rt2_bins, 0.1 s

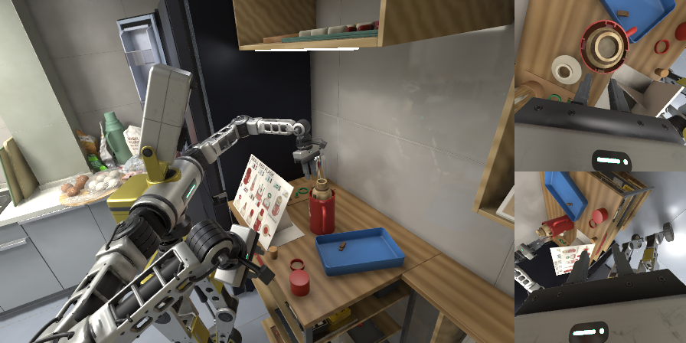R 344 -240 1167, 21 55 -81, -29 -76 -59, 42. L 505 337 1076, 16 -14 -98, -69 -72 0, 31. Base. Camera 453 -672 1630, -16 88 -46, 99 11 -12

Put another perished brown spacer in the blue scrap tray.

0 128 128 128 128 128 128 159 128 128 128 128 128 128 184 128 128 128
